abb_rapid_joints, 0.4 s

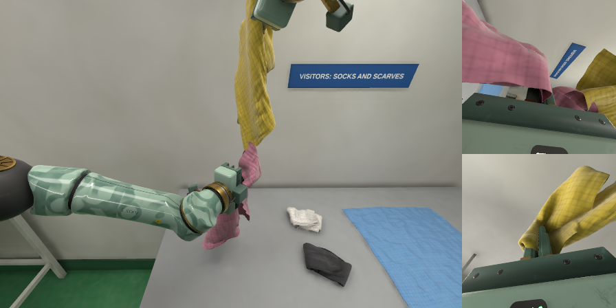R joints 141 25 -99 97 -155 78 172, 574 -64 894, 100 9 -1, -5 36 -93, 2. L joints 98 22 -113 107 -1 -60 42, 568 -48 510, 81 -58 -8, 8 -3 100, 3. Torso joints 390. Base. Head 0 30. Camera 139 0 816, 87 0 -50, 0 -100 0
T_ROB_R: MoveAbsJ [141.5,24.7,-99.0,97.1,-155.3,78.4,171.8], vmax, fine, tool0;
T_ROB_R: g_MoveTo 2.3;
T_ROB_L: MoveAbsJ [97.7,22.3,-113.5,107.4,-0.6,-59.7,42.3], vmax, fine, tool0;
T_ROB_L: g_MoveTo 3.1;
Set_torso [389.8];
Set_base [0.0,0.0,0.0];
Set_head [0.0,29.9];

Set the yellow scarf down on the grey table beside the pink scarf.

T_ROB_R: MoveAbsJ [141.8,24.7,-98.8,96.8,-154.9,78.3,171.4], vmax, fine, tool0;
T_ROB_R: g_MoveTo 5.2;
T_ROB_L: MoveAbsJ [110.2,16.2,-127.3,107.9,0.9,-63.5,18.3], vmax, fine, tool0;
T_ROB_L: g_MoveTo 4.5;
Set_torso [387.1];
Set_base [0.0,0.3,0.0];
